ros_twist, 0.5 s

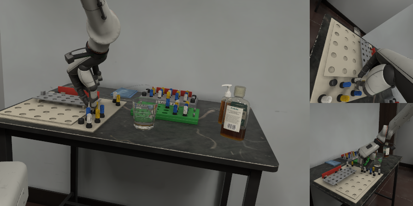R 641 -217 807, 17 -25 -95, 83 56 0, 0, tips 21 51 177, 23 83 178, 9 62 105, -14 57 93, -30 55 84. Base. Camera -288 -203 1078, 93 -24 -27, -22 -97 9

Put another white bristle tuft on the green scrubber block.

twist: {linear: {x: 0.010, y: -0.106, z: 0.125}, angular: {x: 0.04, y: 0.10, z: -0.10}}
gripper: {position: 0.000}
thumb: {thumb_x: 0.000, thumb_y: 0.000, thumb_z: 0.000}
index: {index_x: 0.000, index_y: 0.000, index_z: 0.000}
middle: {middle_x: 0.000, middle_y: 0.001, middle_z: -0.007}
ring: {ring_x: 0.000, ring_y: 0.002, ring_z: -0.007}
little: {little_x: 0.001, little_y: 0.003, little_z: -0.006}
cmd_vel: {linear: {x: 0.000, y: 0.000}, angular: {z: 0.000}}
